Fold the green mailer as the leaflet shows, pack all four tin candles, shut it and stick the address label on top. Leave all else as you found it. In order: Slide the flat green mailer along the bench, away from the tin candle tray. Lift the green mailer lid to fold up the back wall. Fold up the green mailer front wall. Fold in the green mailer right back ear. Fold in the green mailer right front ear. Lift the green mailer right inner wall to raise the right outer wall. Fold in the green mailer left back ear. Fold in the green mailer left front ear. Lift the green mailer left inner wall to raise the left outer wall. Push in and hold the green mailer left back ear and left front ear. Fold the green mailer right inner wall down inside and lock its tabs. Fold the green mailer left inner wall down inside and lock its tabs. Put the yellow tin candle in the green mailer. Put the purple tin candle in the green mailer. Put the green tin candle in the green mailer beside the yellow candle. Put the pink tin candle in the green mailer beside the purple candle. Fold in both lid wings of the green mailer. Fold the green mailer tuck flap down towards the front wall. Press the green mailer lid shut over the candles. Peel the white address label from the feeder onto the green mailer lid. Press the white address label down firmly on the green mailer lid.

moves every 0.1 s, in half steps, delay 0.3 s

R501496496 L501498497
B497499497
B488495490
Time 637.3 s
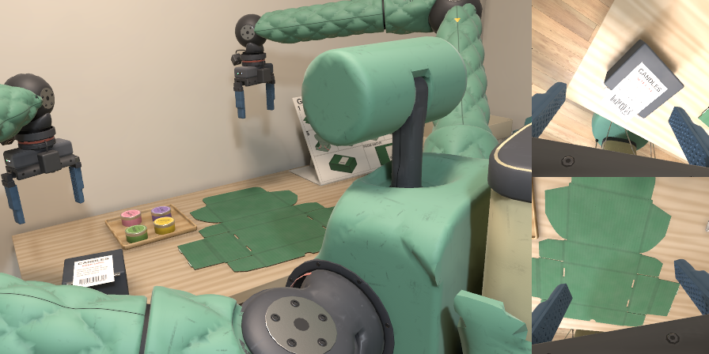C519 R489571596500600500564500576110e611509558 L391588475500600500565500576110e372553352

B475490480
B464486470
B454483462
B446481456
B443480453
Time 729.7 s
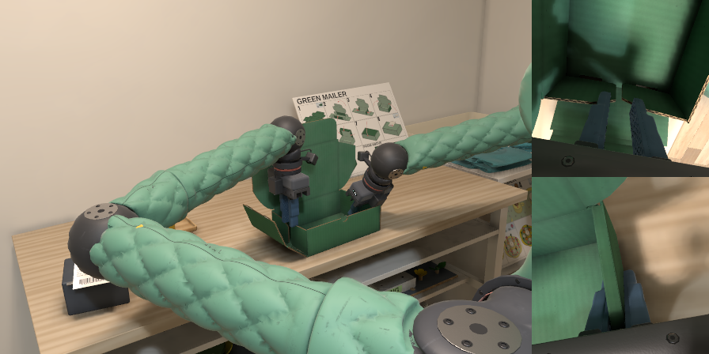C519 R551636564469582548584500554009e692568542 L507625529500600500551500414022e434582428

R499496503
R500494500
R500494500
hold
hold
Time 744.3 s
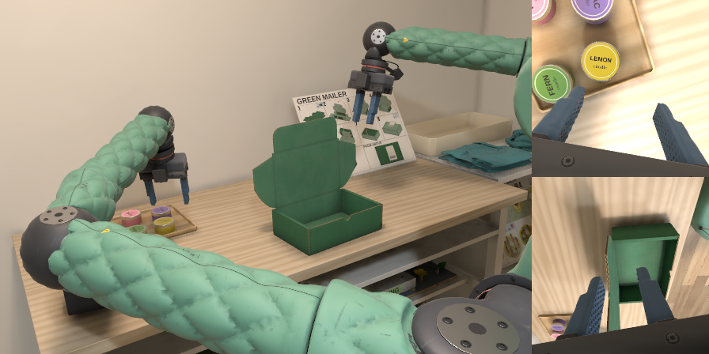C519 R558578582476595482563501422035e686546537 L430616550502598521600500494074e425575410

hold
R501496496500500500500
hold
hold
hold
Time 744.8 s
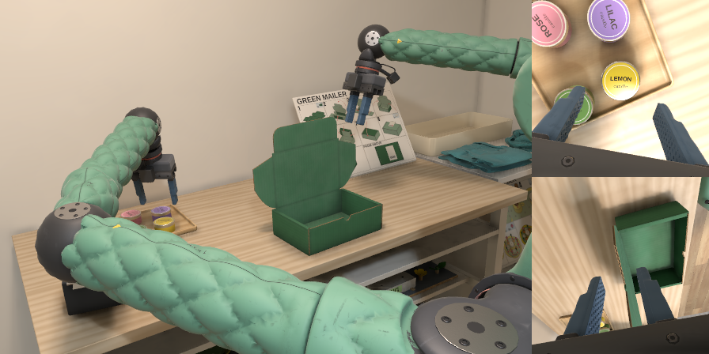C519 R554578583473594480553497415035e683545538 L424617554502598521599500488074e428576416

L501516504
R501496497 L503538508
L503560509
L502568512
L501560510e513534531
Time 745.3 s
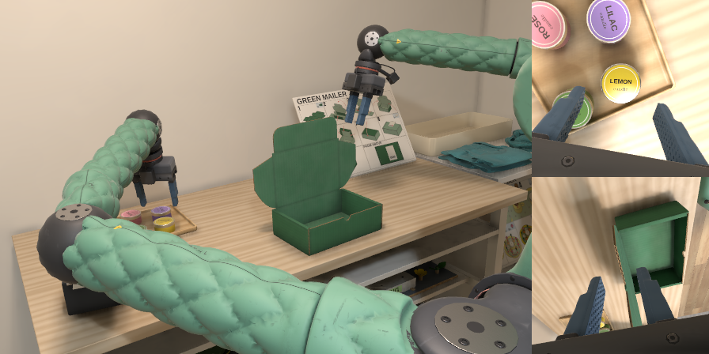C519 R554578583473594480553497415035e682545538 L424620555502598521599500488074e428577417

L503544508e513528525
L503518501e511516519
hold
hold
L499496498500502500475
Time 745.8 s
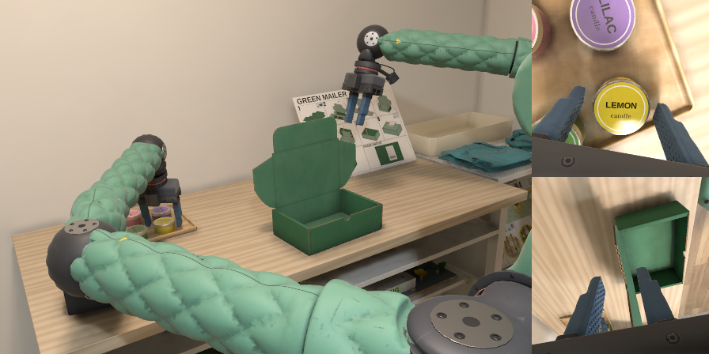C519 R554579584473594480553497415035e682544538 L424634558502598520599500488074e429584419

hold
hold
hold
L501496497
hold
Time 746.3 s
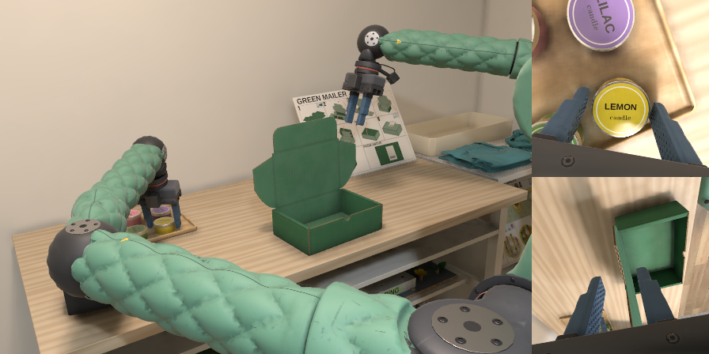C519 R554579584473594480553497415035e682545538 L425635558502598520599500488056e429585419

L501496497500500500494
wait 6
L501464496
L506432494502498499500
L530416477502494499500
L560422454500490500500e491470480
L586442436500486500500e484474467
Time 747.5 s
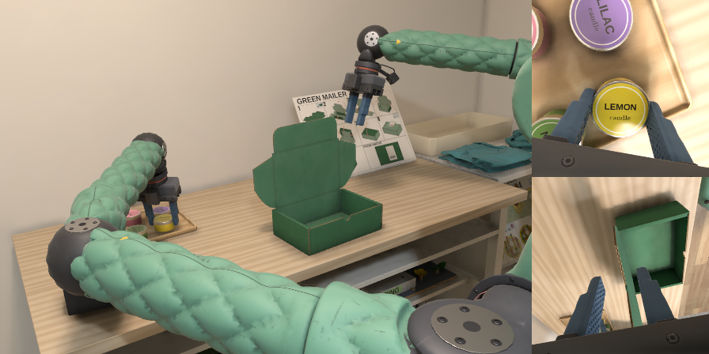C519 R554579584473594480553497415035e682545538 L425631558502598521599500488054e429584419

L601464424499482498500e482486462
L606478421499480498500e484492459
L604480423499482498500e488494470
L608480422499482498500e491490475
L610478421499480498500e495486480
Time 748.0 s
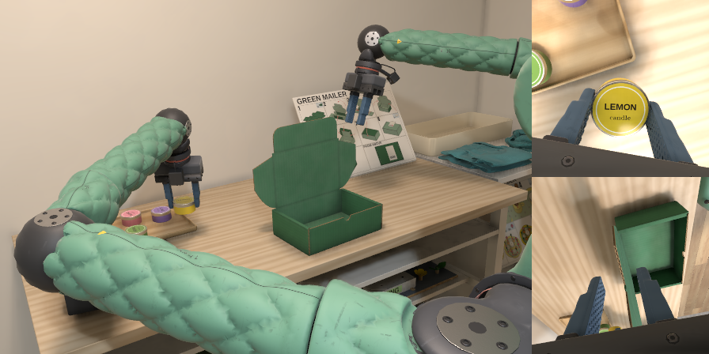C519 R554578583473594480553497415035e682545538 L445616543499598522600501500054e424575408

L613480424497480499500
L615478436497480499500
L616488481499480498500
L619494524499480498500e537486587
L617500555499480498500e551484609
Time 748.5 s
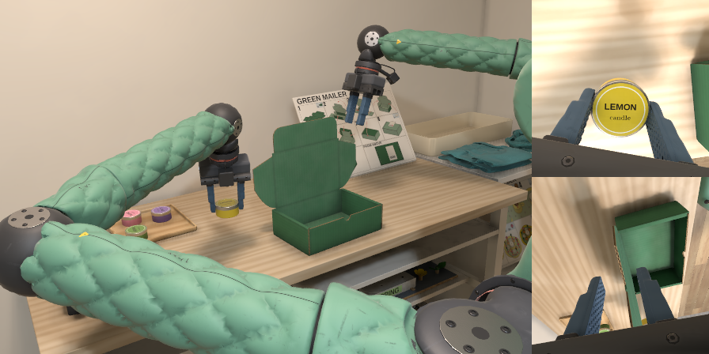C519 R554578583473594480553497415035e682545538 L474611523496598521598501518054e421571399

L613500569500480500500e563488620
L610502572500480500500e569494618
L607500570502482499500e573496612
L605500571502482499500e578498606
L605504571502482499500e586500607
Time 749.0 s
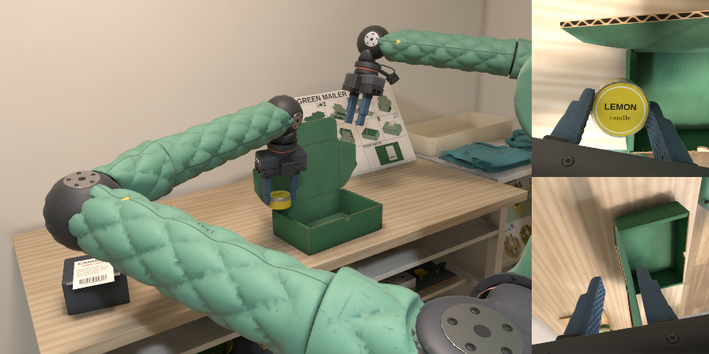C519 R554579584473594480553497415035e682545538 L505611534492598519593500537054e431565419

L599520571502482499500e589510602
L582540565502484499500e579524587
L546572545
L510594528
L493586509
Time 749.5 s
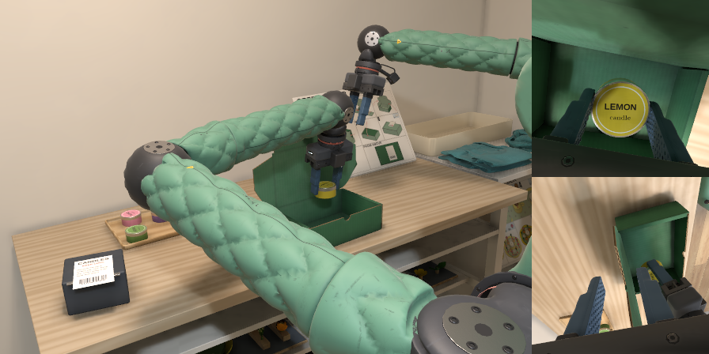C519 R554579584473594480553497415035e682545538 L533614553489598517585500552054e453563447

L496558499e504540511
L499526496
hold
L501498497
hold
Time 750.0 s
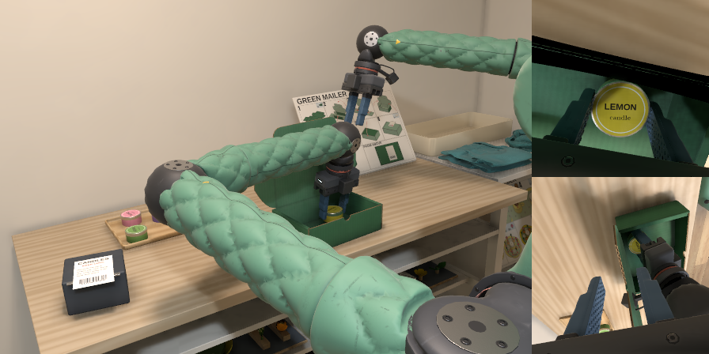C519 R554579584473594480553497415035e682545538 L536634559489598518584499554054e458573454

hold
L499496496500498500500
L499496496500498500514
hold
hold
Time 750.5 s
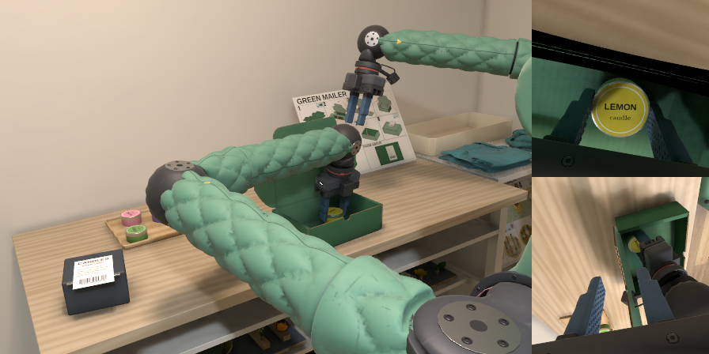C519 R554579584473594480553497415035e682545538 L536635559489598518584499554054e458574454

hold
hold
hold
hold
hold
L501482497
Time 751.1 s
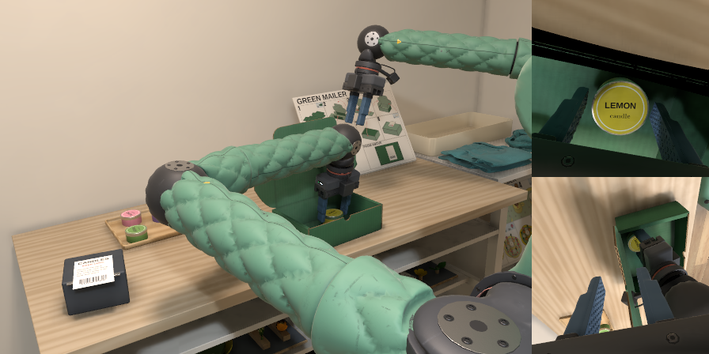C519 R554579584473594480553497415035e682545538 L536635559489598518584499555068e458574454

L501454496
L500424487
L497402473e501454491
L482402453500500500506
L451420432500498500500
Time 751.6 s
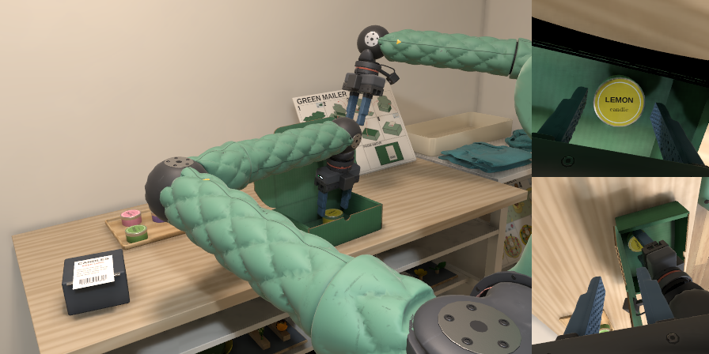C519 R554579584473594480553497415035e682545538 L536631559489598518584499555068e458572454

L425444420
L415456413500496500500e435492423
L413464414e437492418
L413464416498498501500e441496417
L406466425498496501500e442504414
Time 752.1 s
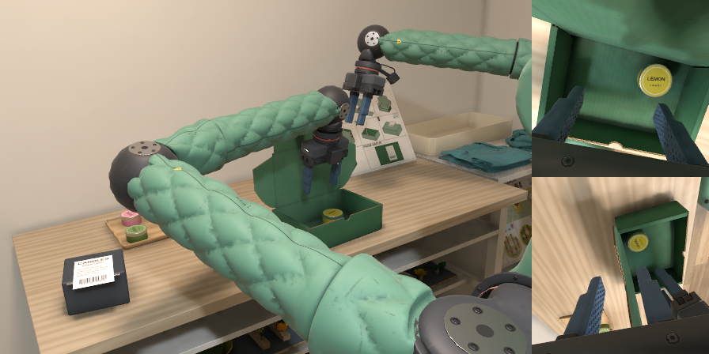C519 R554579583473594480553497415035e682545538 L525608543489598518583499556074e448561441

L394472440e448510417
L383480463500494500500e458512428
L378486485500494500500
L377492505498494501500
L376498514498494501500
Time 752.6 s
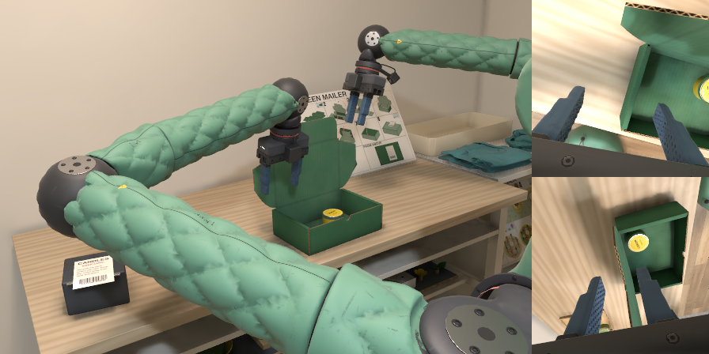C519 R554578583473594480553497415035e682545538 L499600525488598518581499558074e431559416

L374498516500494500500e486520479
L379498517e490514484
L381500525501496502500e497512499
L384508538501494502500e504516518
L400518560501494502500e514522546
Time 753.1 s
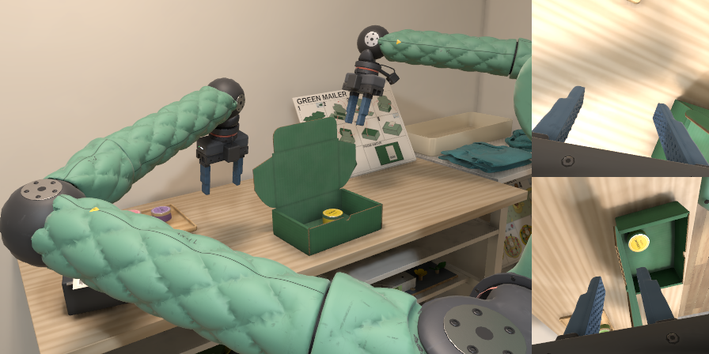C519 R554579584473594480553497415035e682545538 L465599528488598516578499563074e424563403

L416528580e526524574
L434534595500496500500e538524591
L443538603e549526604
L449536603503496501500e557526607
L451536602
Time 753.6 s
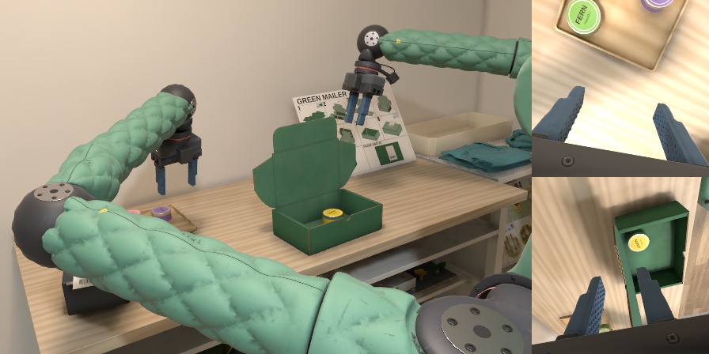C519 R554579584473594480553497415035e682545538 L437604544487598515576500566074e425566408

L456534592503498503500
L463528576501498504500
L477518548501498502500
L493506522
hold
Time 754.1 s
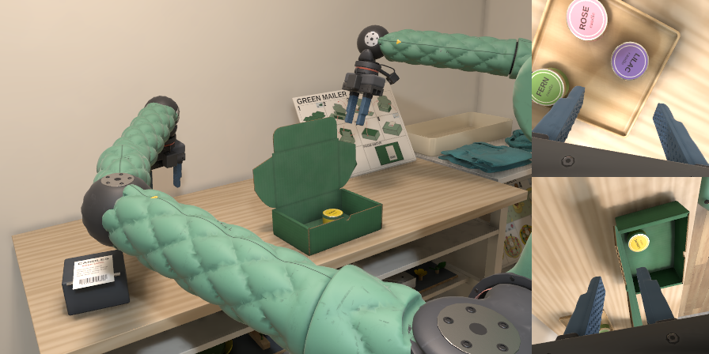C519 R554579584473594480553497415035e682545538 L423615570487598515574499568074e439571433

hold
hold
hold
hold
L502498499
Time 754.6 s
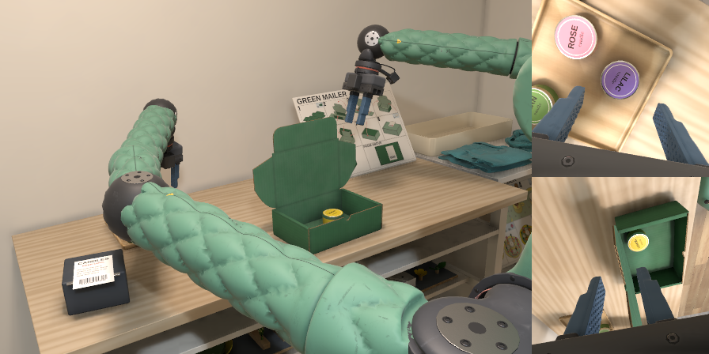C519 R554578583473594480553497415035e682545538 L421616575486598515573500568074e445573440

hold
hold
hold
L496518499
L492542501e518530528
L488564502e519538529
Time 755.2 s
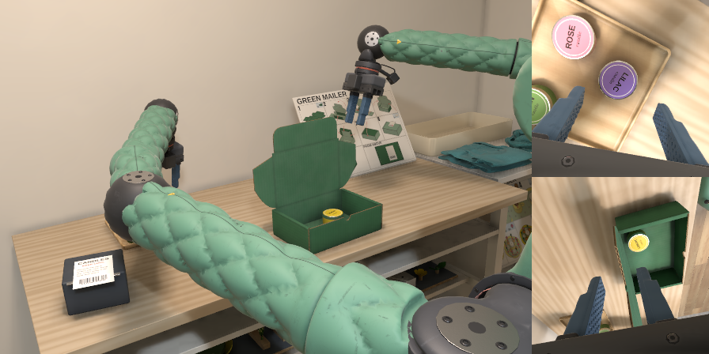C519 R554579584473594480553497415035e682545538 L422617576486598515573500568074e445573441

L487568505e521546531
L489556506e524542532
L495544504
L497518499
hold
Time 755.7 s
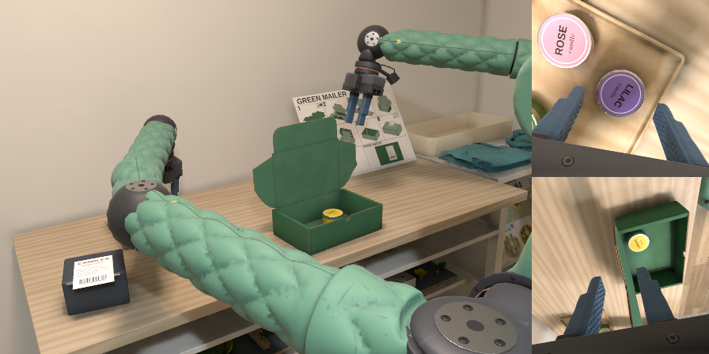C519 R554579584473594480553497415035e682545538 L419629577486598515573500568074e445579442

L499496498
L501496497500500500475
hold
hold
hold
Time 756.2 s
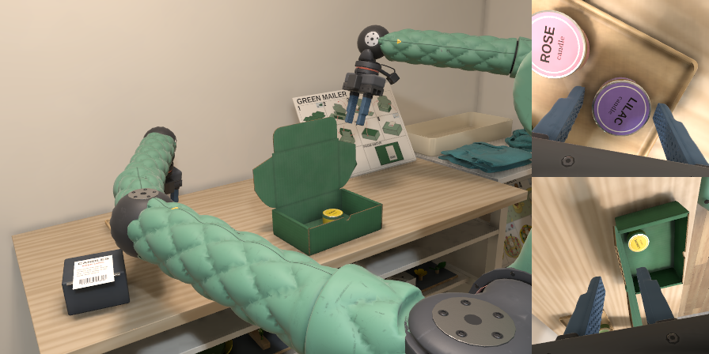C519 R554579584473594480553497415035e682544538 L418635578486598515573500568074e446582443

hold
hold
L499498496502500499493
L499492496502500499504
L499466496
L506438494
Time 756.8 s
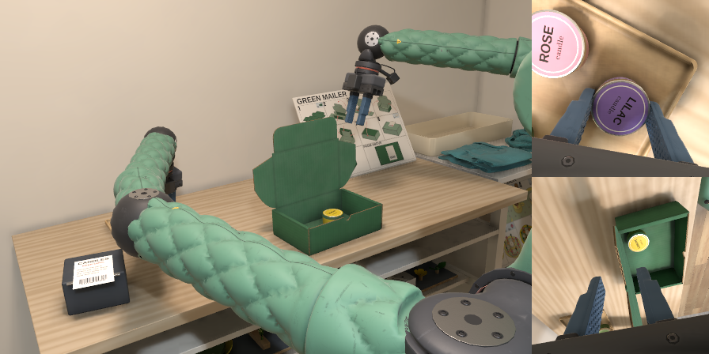C519 R554579584473594480553497415035e682544538 L418635578486598515573500568054e446582443

L528422471501502502500
L553424445e472468461
L572444422500504500500e457476445
L586470413499506498500e457492437
L592484406499506498500e458500434
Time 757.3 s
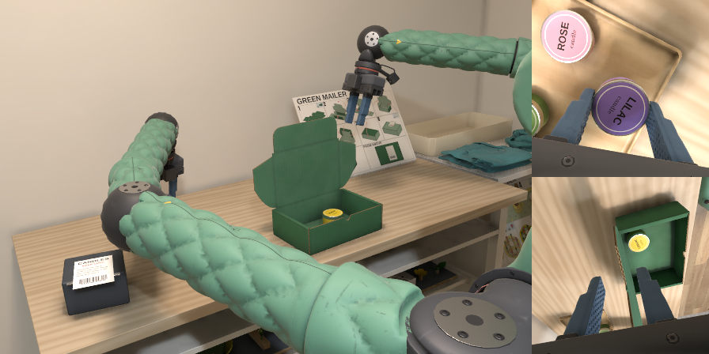C519 R554579584473594479553497415035e682544538 L422623574485598516574500568054e443577440

L593486408497506497500e468502444
L596484405497506497500e471500449
L596484405499506498500e475500452
L596484405499506498500e478502457
L596484405499506498500e482502462
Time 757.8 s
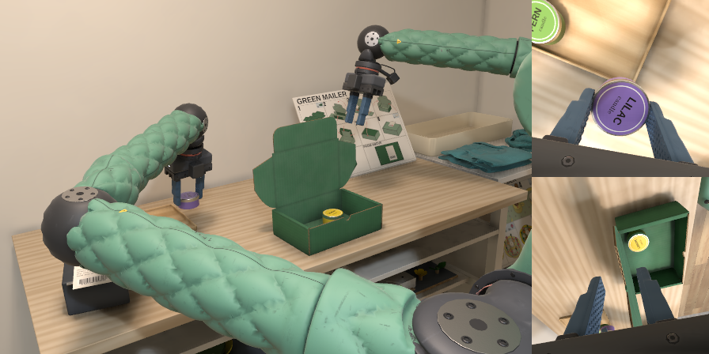C519 R554579584473594480553497415035e682544538 L446616551486598517577500564054e430571419

L596484405497506499500e486498467
L596484411497506499500e492494477
L605486438499506498500
L613492473499504498500
L614498522497504499500e538494584
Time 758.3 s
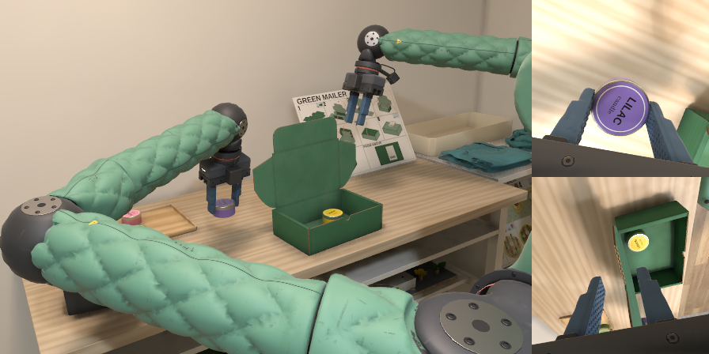C519 R554579583473594480553497415035e682544538 L471612526487598517580500560054e423569404

L610502561497504499500e554496611
L606504577500504500500e562500616
L604508580502504499500e567504614
L592522576502504499500e565512602
L575542569
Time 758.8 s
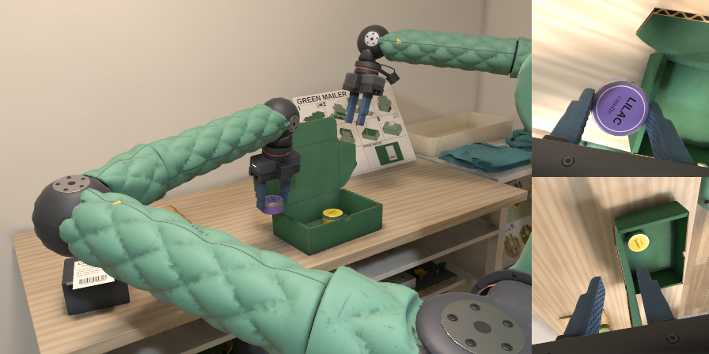C519 R554579584473594480553497415035e682544539 L500611529488598516582500557054e429566416

L538574548502502499500
L507596527
L493586509e503554514
L494556500e503532509
L499524496e506522511
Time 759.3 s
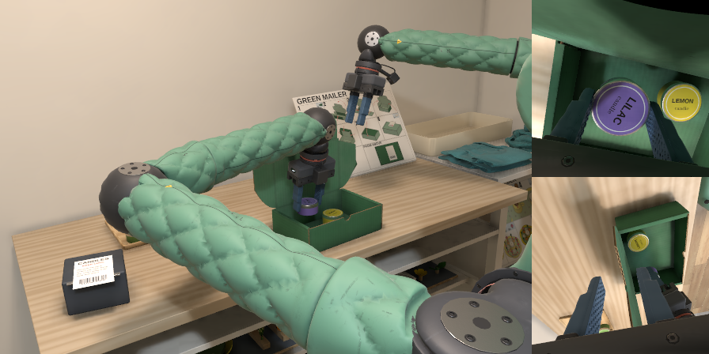C519 R554579584473594480553497415035e682544539 L519621546488598517584500555054e444569439

L501506497
hold
hold
hold
hold
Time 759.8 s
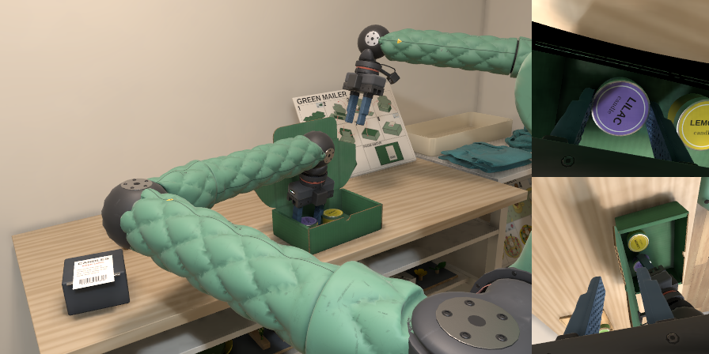C519 R554578584473594480553497415035e682544538 L518635547489598518584500554054e444576440

L498496494
L498494494
hold
L499496498
hold
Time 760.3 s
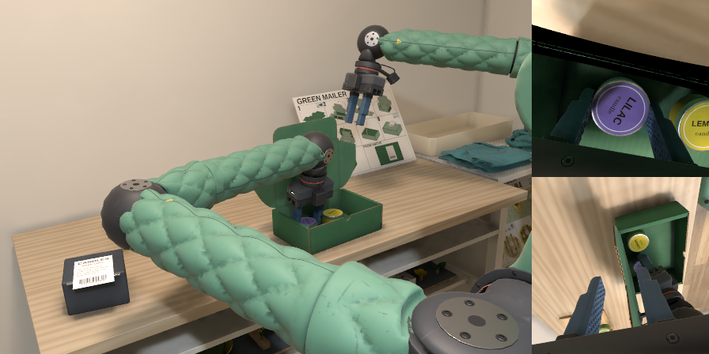C519 R554579584473594480553497415035e682544538 L518636547489598518584500554054e443577440

hold
L499496496500500500514
hold
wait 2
L501482497
L501454497
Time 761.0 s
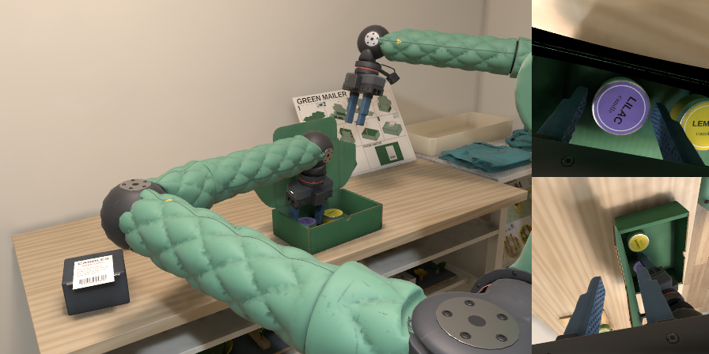C519 R554579584473594480553497415035e682544538 L518635547489598517584500554068e443576440

L500424487
L496406472e495458485
L476416449500500500506
L443446427
L415478413500500500500
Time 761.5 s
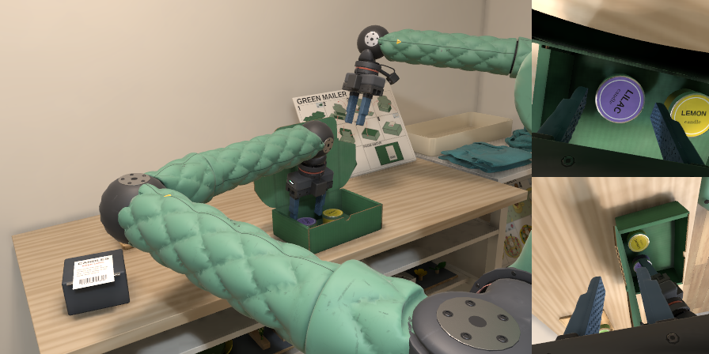C519 R554579584473594480553497415035e682544538 L518629547489598517584500554068e443573439

L403494415e439512405
L398500432e450510412
L389500454e457518420
L381502482e468524439
L378502509e480522462
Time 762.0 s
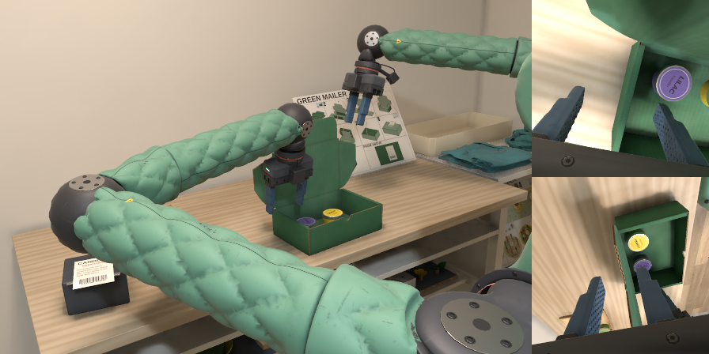C519 R554578583473594480553497415035e682544539 L504615530489598518584500554074e430568419

L380500525e492514484
L380500532e495514493
L380498532e498514501
L380498532e500514506
L378500534e504516518
